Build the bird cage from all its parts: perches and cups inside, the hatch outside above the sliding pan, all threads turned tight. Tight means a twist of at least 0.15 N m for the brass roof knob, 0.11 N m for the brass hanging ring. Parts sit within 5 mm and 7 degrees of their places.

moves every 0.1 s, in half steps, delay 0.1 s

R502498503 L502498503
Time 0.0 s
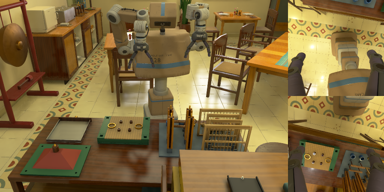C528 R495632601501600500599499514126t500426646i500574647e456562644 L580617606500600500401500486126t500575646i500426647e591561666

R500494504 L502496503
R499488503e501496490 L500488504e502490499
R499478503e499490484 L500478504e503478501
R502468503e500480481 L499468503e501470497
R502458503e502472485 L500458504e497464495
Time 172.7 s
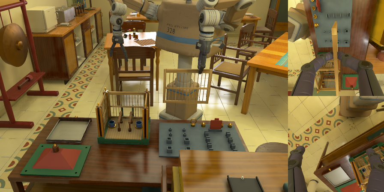C528 R455630638500600501577500436126t500426646i500574647e445537686 L562605513494600503494503400001t500508645i500491646e607529546

B533456500
B536452500
B538450500
B540448500
Lt500473483i500541469 B539449500
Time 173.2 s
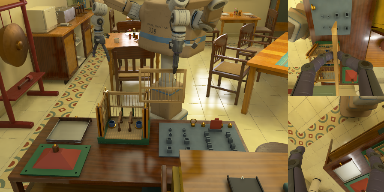C528 R424630639500600501577500436126t500426646i500574647e415537687 L531604515495600503494503400001t500508645i500491646e578529547

B538450499
B535453499
B532458500
B527464500
B522471500
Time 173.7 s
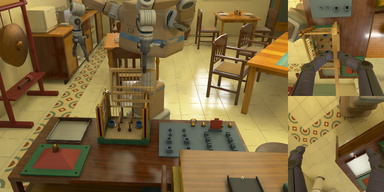C528 R390631641501600500577500436126t500426646i500574647e382537689 L497604517495600503494503400001t500508645i500491646e545529549

B517477500
B511486500
hold
hold
hold
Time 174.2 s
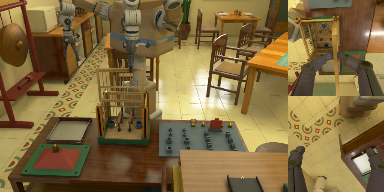C528 R378631642501600500577500436126t500426646i500574647e369537690 L484604517495600503494503400001t500508645i500491646e533529549

hold
hold
hold
hold
hold
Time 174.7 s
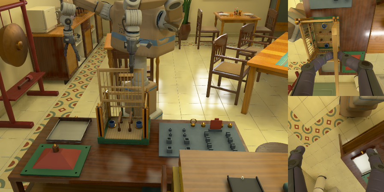C528 R378630641500600501577500436126t500426646i500574647e369537690 L485604517495600503494503400001t500508645i500491646e532529549

hold
L504510507
L501524509
L500532507
L500528504
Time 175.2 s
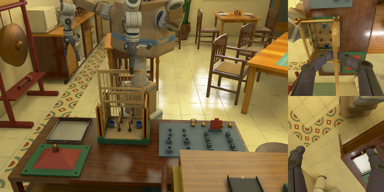C528 R379630642500600500577500436126t500426646i500574647e369537690 L485607518495600503494503400001t500508645i500491646e533530548

L502516503
L502504503498500501500
hold
L502496503
hold
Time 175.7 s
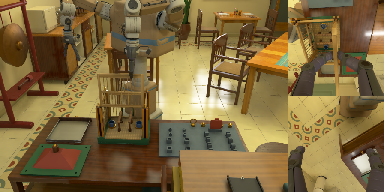C528 R379630641500600501577500436126t500426646i500574647e369537690 L485612518495600502494502400001t500508645i500491646e534533547

hold
hold
L501496502
hold
hold
hold
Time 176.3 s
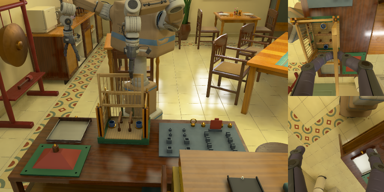C528 R378630641500600501577500436126t500426646i500574647e369537690 L484611518495600502494502400001t500508645i500491646e534532547

L502498503
L502500503
L500502504
L500502504
L502504503
L502506503
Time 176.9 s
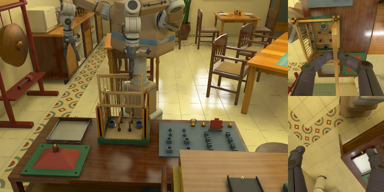C528 R378630641500600501577500436126t500426646i500574647e369537690 L484612518495600502494502400001t500508645i500491646e534533547

L502506503
L502506503
L502506503
hold
hold
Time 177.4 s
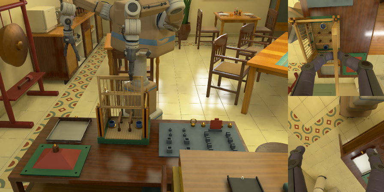C528 R378630641500600501577500436126t500426646i500574647e369537690 L484615518495600502494502400001t500508645i500491646e534534546

hold
L502522503
L502548503
L504564502500502500500
L503570501
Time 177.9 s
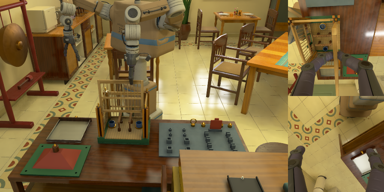C528 R378630642500600501577500436126t500426646i500574647e369537690 L484622518495600502494502400001t500508645i500491646e534537545

L501572502500500500500
L502572503
L502574503
L502572503e491558486
L504572502e490564488
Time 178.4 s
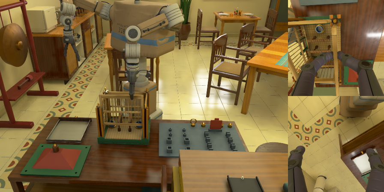C528 R378630641500600501577500436126t500426646i500574647e369537690 L484642518496600503493503400001t500508645i500491646e532548541

L504566502e486556492
L501548502
L502532503
L502518503
L502510503
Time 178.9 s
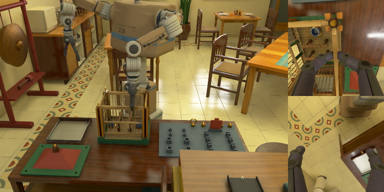C528 R378630641500600501577500436126t500426646i500574647e369537690 L484657518496600503493503400001t500508645i500491646e531560538

hold
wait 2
Lt500486493i500524487
Lt500501500i500501500
Lt500502500i500498500
Lt500503500i500496500
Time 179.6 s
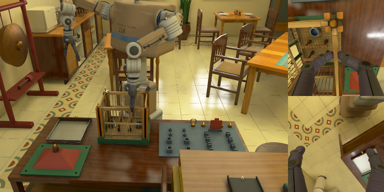C528 R378630641500600501577500436126t500426646i500574647e369537690 L484658518495600503494502400004t500510646i500490646e531561538

Lt500507500i500492500
Lt500509500i500492500
Lt500506500i500495500
hold
hold
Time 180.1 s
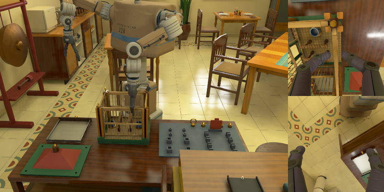C528 R378630641500600501577500436126t500426646i500574647e369537690 L484658518495600503494502400021t500519646i500481646e531561538

hold
L501480502
L501460502
L502444503
L502440503
L502450503
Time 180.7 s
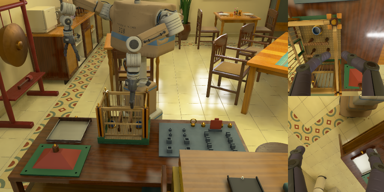C528 R378630641500600501577500436126t500426646i500574647e369537690 L484649518495600502494502400021t500519646i500481646e532558539

L504464502
L501480502
hold
hold
hold
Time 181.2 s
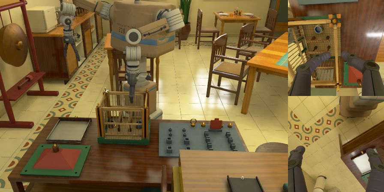C528 R378630641500600501577500436126t500426646i500574647e369537690 L484643518495600503494502400021t500519646i500481646e533553539

B499499504
B497495514
B494490530
B491486545
L502494506 B489482555
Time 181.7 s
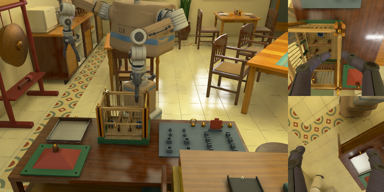C528 R379630637500600501581500441126t500426646i500574647e367537687 L492644521495600502500502400021t500519646i500481646e538553544

B488479564
B487478570
B486477571
B487478567
B489480561
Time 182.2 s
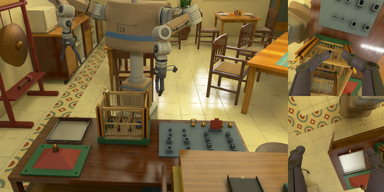C528 R382630623500600501593500462126t500426646i500574647e359537668 L521643538494600501524502403021t500519646i500481646e559553570

B490484550
B492488538
B496493522
hold
hold
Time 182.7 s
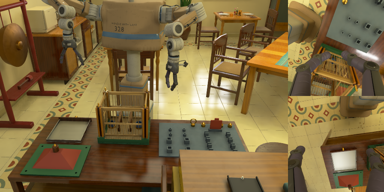C528 R386630615500600501597500476126t500426646i500574647e357537654 L535643551494600500538502408021t500519646i500481646e570553591

hold
hold
hold
hold
hold
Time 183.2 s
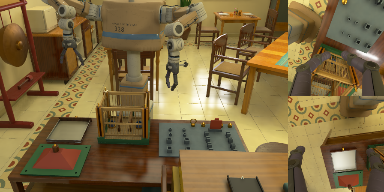C528 R386630615500600501597500476126t500426646i500574647e356537654 L535643550495600500538502408021t500519646i500481646e570553591

hold
L517508501497492502500t500506500i500494500
L538518500495482503500
L557526500493476504500
L564532497490470506500
